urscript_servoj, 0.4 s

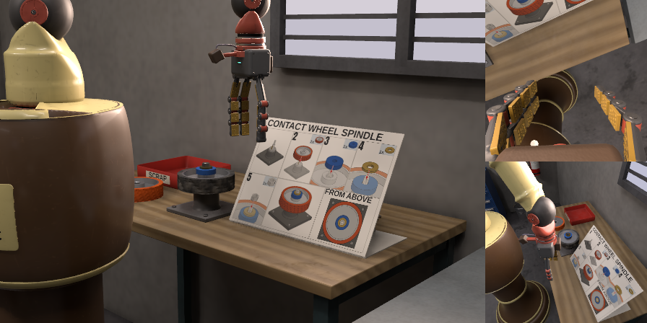R joints 65 3 39 108 -1 30 -23, 211 -398 284, -1 0 -100, -66 -75 1, 88. Torso joints 406. Base. Camera -1100 -894 512, 91 36 -21, 36 -93 0
servoj([1.1397, 0.0526, 0.6755, 1.8894, -0.0198, 0.5238, -0.4019])
rq_move(84)
set_torso([0.406])
set_base([0.000, 0.000, 0.0000])

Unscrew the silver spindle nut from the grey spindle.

servoj([0.9063, 0.0346, 0.7003, 1.9280, 0.0086, 0.4790, 0.2698])
rq_move(158)
set_base([0.000, 0.000, 0.0001])
